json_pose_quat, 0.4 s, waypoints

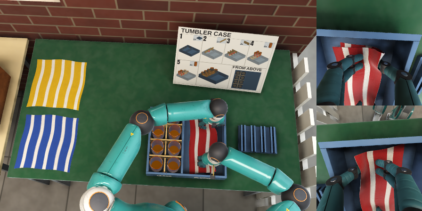R 409 -76 35, -1 0 -100, -35 94 0, 28, tips 0 -23 145, 12 22 147, -12 22 147. L 571 -14 34, 0 0 -100, 36 -93 0, 28, tips 0 23 146, 12 -22 146, -12 -22 147. Base. Camera 103 16 1461, 30 15 -94, 41 -91 -1
{"right": {"position": [0.409, -0.076, 0.035], "rotation": [0.006, 0.180, -0.984, 0.001], "gripper": 0.028, "thumb": [0.000, -0.023, 0.145], "index": [0.012, 0.022, 0.147], "middle": [-0.012, 0.022, 0.147]}, "left": {"position": [0.571, -0.014, 0.034], "rotation": [0.001, -0.983, -0.182, 0.001], "gripper": 0.028, "thumb": [0.000, 0.023, 0.146], "index": [0.012, -0.022, 0.146], "middle": [-0.012, -0.022, 0.147]}, "base": [0.000, 0.000, 0.000]}

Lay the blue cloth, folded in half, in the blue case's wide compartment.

{"right": {"position": [0.411, -0.079, 0.039]}, "left": {"position": [0.573, -0.018, 0.038], "index": [0.012, -0.022, 0.147]}}
